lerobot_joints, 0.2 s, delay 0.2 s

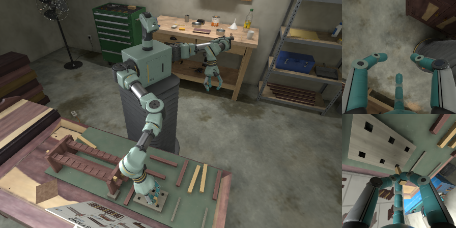R joints 87 3 101 65 -40 -96 -67, 619 -471 105, 34 15 -93, 85 38 37, 5, tips 0 -5 145, 11 5 146, -12 5 146. L joints 101 60 -80 138 -123 113 -56, 386 240 273, 26 -5 -97, -14 -99 2, 59, tips 0 37 146, 33 -19 147, -33 -19 147. Torso joints 333. Base. Camera 934 -697 969, -52 53 -67, 70 72 3
{"right_j1.pos": 86.7, "right_j2.pos": 3.0, "right_j3.pos": 101.0, "right_j4.pos": 64.5, "right_j5.pos": -40.5, "right_j6.pos": -95.7, "right_j7.pos": -67.2, "right_grip.pos": 3, "right_thumb_x.pos": 0.0, "right_thumb_y.pos": -5.4, "right_thumb_z.pos": 145.1, "right_index_x.pos": 11.1, "right_index_y.pos": 4.8, "right_index_z.pos": 146.0, "right_middle_x.pos": -12.1, "right_middle_y.pos": 5.4, "right_middle_z.pos": 145.9, "left_j1.pos": 101.3, "left_j2.pos": 59.6, "left_j3.pos": -80.5, "left_j4.pos": 138.0, "left_j5.pos": -123.3, "left_j6.pos": 113.3, "left_j7.pos": -56.3, "left_grip.pos": 42, "left_thumb_x.pos": 0.0, "left_thumb_y.pos": 37.3, "left_thumb_z.pos": 146.2, "left_index_x.pos": 32.8, "left_index_y.pos": -18.8, "left_index_z.pos": 146.7, "left_middle_x.pos": -32.8, "left_middle_y.pos": -18.8, "left_middle_z.pos": 146.7, "t1.pos": 333.1, "forward.pos": 0.0, "left.pos": 0.0, "turn_left.pos": 0.0}

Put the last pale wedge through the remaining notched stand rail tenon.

{"right_j1.pos": 96.9, "right_j2.pos": 2.1, "right_j3.pos": 99.7, "right_j4.pos": 85.8, "right_j5.pos": -42.8, "right_j6.pos": -107.7, "right_j7.pos": -78.6, "right_grip.pos": 0, "right_thumb_x.pos": 0.0, "right_thumb_y.pos": -0.2, "right_thumb_z.pos": 142.5, "right_index_x.pos": 0.3, "right_index_y.pos": 1.0, "right_index_z.pos": 141.0, "right_middle_x.pos": -1.2, "right_middle_y.pos": 0.9, "right_middle_z.pos": 140.5, "left_j1.pos": 101.0, "left_j2.pos": 59.6, "left_j3.pos": -80.6, "left_j4.pos": 138.2, "left_j5.pos": -123.5, "left_j6.pos": 113.1, "left_j7.pos": -56.1, "left_grip.pos": 42, "left_thumb_x.pos": 0.0, "left_thumb_y.pos": 37.5, "left_thumb_z.pos": 146.3, "left_index_x.pos": 32.9, "left_index_y.pos": -18.8, "left_index_z.pos": 146.8, "left_middle_x.pos": -32.9, "left_middle_y.pos": -18.8, "left_middle_z.pos": 146.8, "t1.pos": 334.8, "forward.pos": -0.1, "left.pos": -0.1, "turn_left.pos": 0.0}
